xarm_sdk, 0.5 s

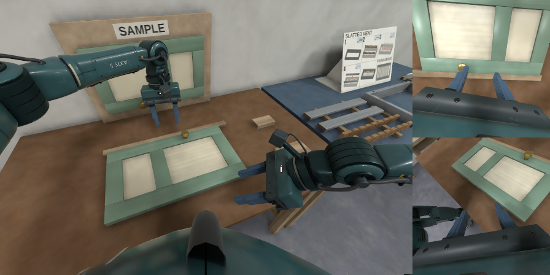R 310 -86 130, 18 69 -70, 97 -26 -1, 60. L 557 132 128, -15 -4 -99, -19 98 -1, 56. Base. Head 0 45. Camera 111 0 489, 71 0 -70, 0 -100 0
right.set_servo_cartesian([310.3, -85.8, 130.3, -179.3, -45.9, 74.4])
right.set_gripper_position(462)
left.set_servo_cartesian([556.5, 132.2, 127.8, -179.5, -9.1, -169.1])
left.set_gripper_position(432)
base.move(0.0, 0.0, 0.0)
head.move(-0.1, 44.7)

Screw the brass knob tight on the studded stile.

right.set_servo_cartesian([310.5, -85.5, 129.6, -179.2, -45.8, 74.4])
left.set_servo_cartesian([543.9, 153.5, 147.2, -179.4, -13.5, -152.9])
left.set_gripper_position(463)
base.move(0.2, 0.1, 0.0)
